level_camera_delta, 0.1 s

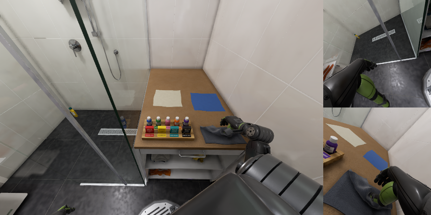R 375 524 401, 1 96 27, 1 -27 96, 31, tips 15 24 124, 21 70 126, 4 70 125, -12 71 122, -28 72 109. L -404 697 3, 7 99 -15, 45 -17 -88, 96, tips 15 12 123, 21 -106 124, 4 -106 125, -13 -107 122, -28 -104 102. Base. Head -27 42. Camera 1421, 0 67 74, 100 0 0

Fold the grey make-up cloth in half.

R491495517485498500499t500500500i500500500m500500500r500500500l500500500 L500500500 B500500500 E499500
